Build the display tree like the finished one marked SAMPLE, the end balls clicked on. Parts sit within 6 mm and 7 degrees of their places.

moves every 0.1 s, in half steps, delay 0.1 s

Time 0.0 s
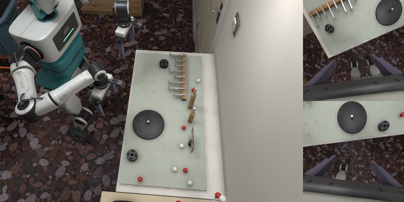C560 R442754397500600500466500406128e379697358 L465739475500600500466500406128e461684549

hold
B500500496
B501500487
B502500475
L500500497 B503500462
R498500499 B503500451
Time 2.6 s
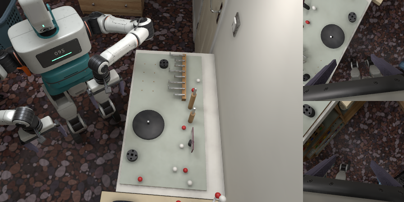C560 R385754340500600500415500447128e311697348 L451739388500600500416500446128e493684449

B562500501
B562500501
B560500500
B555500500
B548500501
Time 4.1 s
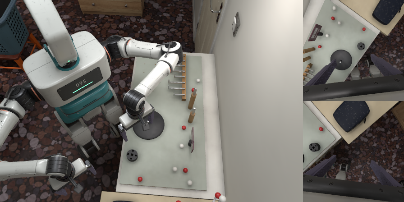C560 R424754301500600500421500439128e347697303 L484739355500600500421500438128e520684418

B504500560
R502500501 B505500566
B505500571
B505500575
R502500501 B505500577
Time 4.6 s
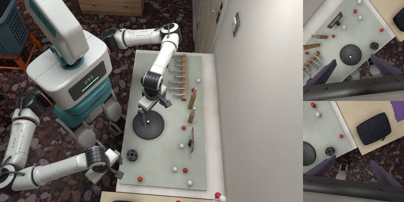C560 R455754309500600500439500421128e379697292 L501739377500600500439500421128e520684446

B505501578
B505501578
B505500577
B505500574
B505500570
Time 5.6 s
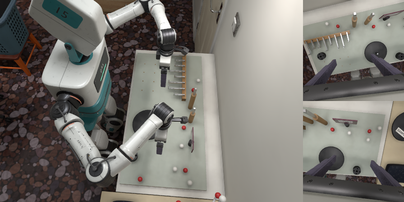C560 R510754351500600500487500401128e455697298 L515739432500600500487500401128e496684502

B502500524
L500500497 B501500514
R498500499 L500500497
hold
hold
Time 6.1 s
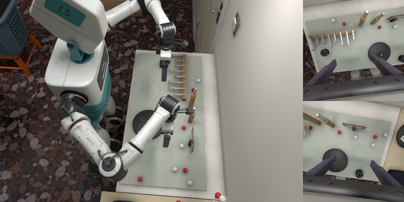C560 R515754357500600500493500400128e465697302 L515739439500600500493500400128e490684509

hold
hold
R507494513500500500460 L501508514500500500460
R517488529500500497460 L500520531500498500460
R532478556499500494460 L503536559500496500460
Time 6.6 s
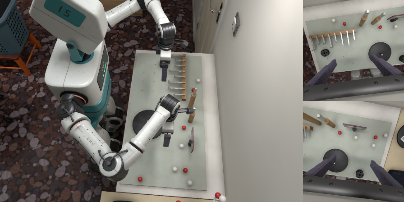C560 R516753359500600500493500400128e466697303 L515740440500600500493500400128e490685510

R544468579499500492500 L505550583500494500500
R553464594499500492500 L505558599500492500460
R558464601500500490460 L505562605500492500500
R561466603500502487460 L505564605500492500500e446536577
R561468603500502487468 L504562603502490501500e443530567
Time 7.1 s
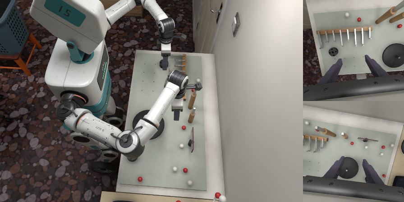C560 R529744383508600499493500400058e479692321 L516755465500600499500499400084e482694529

R561474603500500487500 L503554595502492501500
R563482603500500487500 L504548581500494500500
R563492597499500489500 L503534557500496500500
R559506586500500490500 L501520534
R549526560502500491500 L501508514
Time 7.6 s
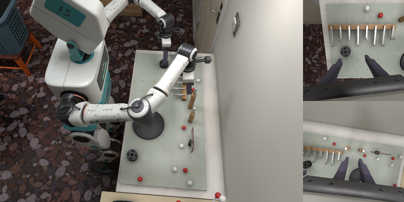C560 R546739411517599498492499400036e488687351 L517768487500600499506499400084e468702543

R533542532501500493500
R520538511
R509524502
R504510501
R501504498
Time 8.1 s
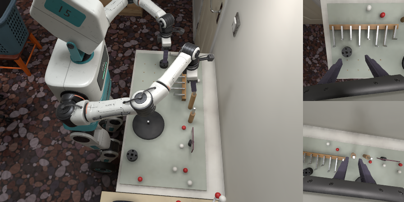C560 R553747417521598498492500400036e490692362 L517768487500600500506500400084e467702544

hold
hold
R506526499
R511552499
R513560497 L502500501
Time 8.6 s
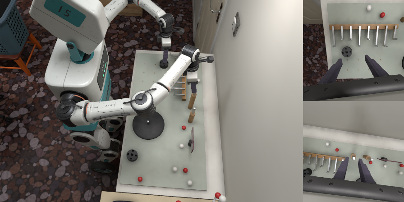C560 R554751417521598498492500400036e490693362 L517768487500600500506500400084e467702544

R511552499
R508536499
R504524501
hold
hold
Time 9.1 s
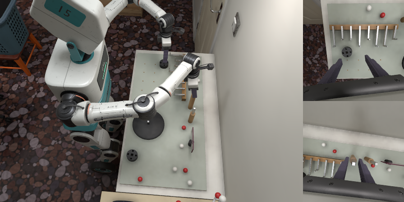C560 R556762417521598498492500400036e491699362 L517768488500600500506500400084e467702544

R500500500
hold
R500500500500500500464
hold
hold
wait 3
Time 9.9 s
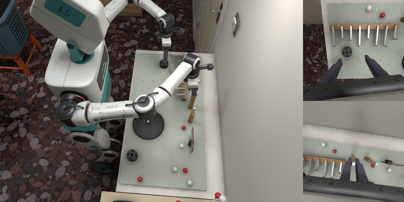C560 R556762417521598498492500400012e491699362 L517768488500600500506500400084e467702544

R500498500
R500484500
R498466499
R489450494
R474438487
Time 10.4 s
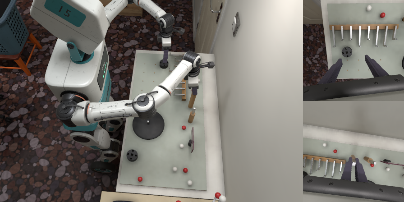C560 R555756416521598498492500400012e491696361 L517768488500600500506500400084e467702544

R443434475
R415438462e484456418
R398450454e478460410
R391460450
R389468449
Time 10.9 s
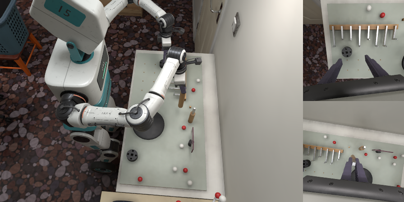C560 R532740406522598499492500400012e486686340 L517768488500600500506500400084e467702544

R388476448499500504500
R385484448
R387494449
R394512453
R409528460e469504449
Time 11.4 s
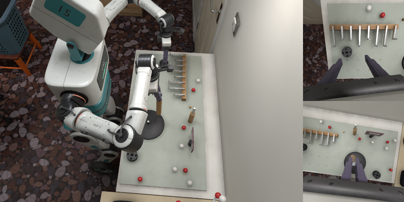C560 R505737394522598499492500400012e478683323 L517768488500600500506500400084e467702544

R442542473
R472548487
R490536497
R497518500
hold
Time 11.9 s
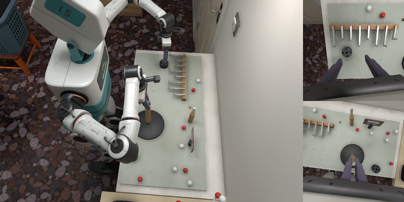C560 R494747389520598498492500400012e474687315 L518768488500600500506500400084e467702544

hold
hold
R502512501
R503524503
R500526503
R499522502
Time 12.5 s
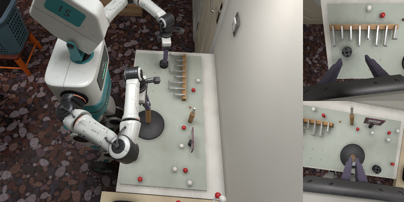C560 R494750389520598498492500400012e474689315 L517768488500600500506500400084e467702544

R500528500
R500536500
R500530500
R500520500
hold
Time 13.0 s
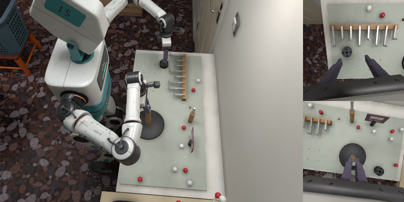C560 R494758389520598498492500400012e476693315 L517768488500600500506500400084e467702544

R500504500
hold
hold
R500506500500500500533
hold
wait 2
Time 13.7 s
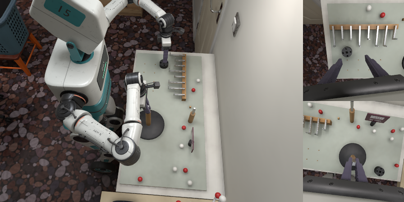C560 R494759389520598498492500400028e476694315 L517768488500600500506500400084e467702544

hold
hold
R497490500 L500506503
R494474501 L501518511
R492454501 L501540524
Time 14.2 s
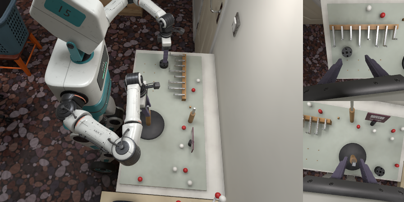C560 R493759389520598498492500400045e476693315 L518769488500600500506500400084e467702544

R486434501e489460501 L503562538
R483420492500500503500e479456494 L503572541500498500500
R483414473 L502566532
R484422443501500506500 L500550516501500498500
R485440413501500508500 L501532506
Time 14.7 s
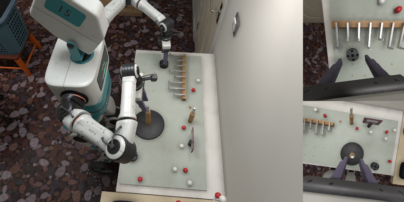C560 R490740387520598498492500400045e471684313 L518784496499600500507500400084e463708547

R487466392500500510500 L500516500
R488496382500500510500e416536422
R490522382500500510500
R492544386498500509500 L500500500
R493560394498500509500
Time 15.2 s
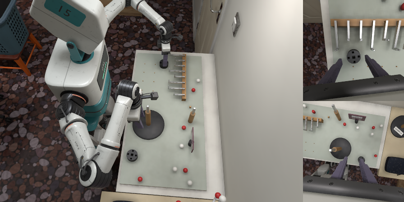C560 R486733358511599500493501400045e450692293 L518789497500600500507500400084e463709547

R494572400498502509500
R494580405498502509500
R495586411499500507500
R496584422498500506500
R496578438498500506500
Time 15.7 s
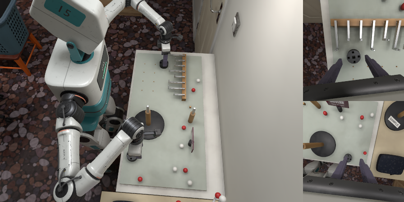C560 R484753331503600501492501400045e426705284 L518789497500600500507500400084e463709547

R498562455
R500542472499500502500
R500522484
R499508494
R500502500
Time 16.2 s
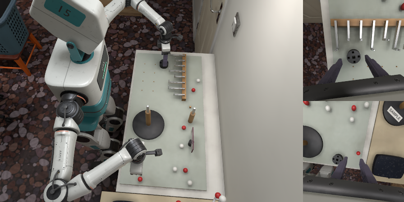C560 R483768320500600500492500400045e419708283 L518789497500600500507500400084e463709547

hold
hold
L501520498
L501542498
L501550498
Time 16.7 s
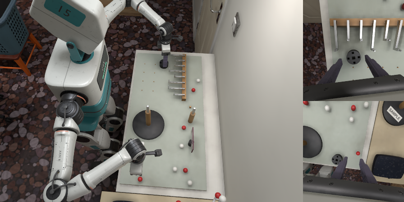C560 R483768320500600500492500400045e418708283 L518792497500600500507500400084e464710546

L500544500
L500532500
L500520500
L500508500
hold
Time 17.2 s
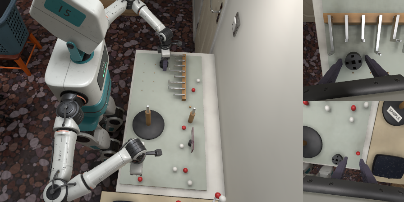C560 R483768320500600500492500400045e418708283 L518801497500600500507500400084e465713545

hold
L500500500500500500460
L500500500500500500460
L500500500500500500460
L500500500500500500460
L500500500500500500460
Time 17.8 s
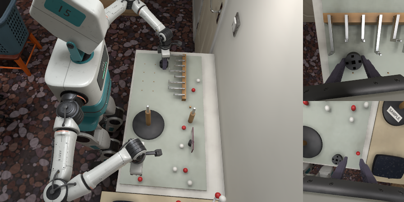C560 R483768320500600500492500400045e418708283 L518801497500600500507500400058e465713545

L500500500500500500490
L500492500500500500490
L500476500500500500490e499488502
L497446495e497476503
L491414485
L482398468500502500500
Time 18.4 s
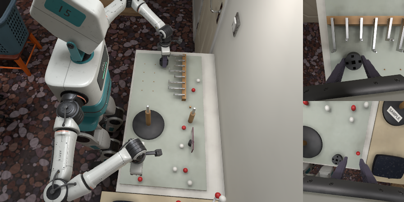C560 R483768320500600500492500400045e418708283 L518793496500600500507500400058e464710546

L472398446500504503500
L465406428500504503500
L463414416499504502500
L462424407499504502500e544460461
L461432402500504500500
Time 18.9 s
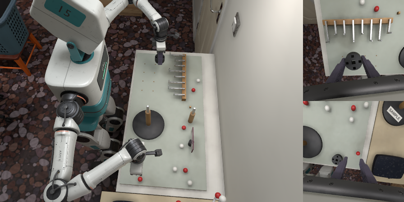C560 R483768320500600500492500400045e419708283 L508765475500600500503500400058e471700540

L465438397500504500500
L467442394499504502500
L470446391499504502500
L473448388497506500500e550454409
L474452386497506500500e542452403
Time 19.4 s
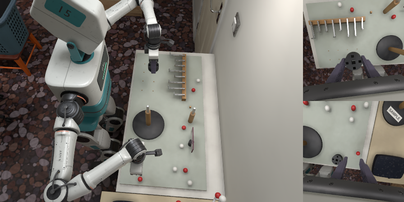C560 R483768320500600500492500400045e419709283 L500750449500600501500501400058e484691524

L478454384
L482456382499504502500
L483458381
L487464379498504499500
L492470380497506497500e499474383
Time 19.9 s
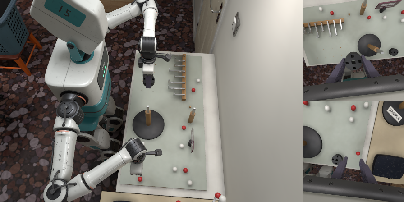C560 R483768320500600500492500400045e419708283 L494738416499600501496501400058e493680494

L497482387e492482393
L501498398498504499500e491498403
L502518424e494508428
L504540460
L504540485
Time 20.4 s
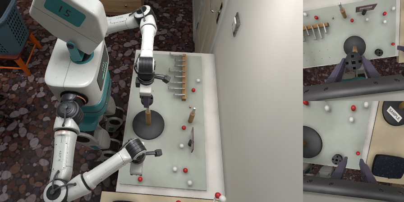C560 R483768320500600500492500400045e419708283 L492737390500600501492501400058e491677465

L503526497
L503510500
hold
hold
L500512500
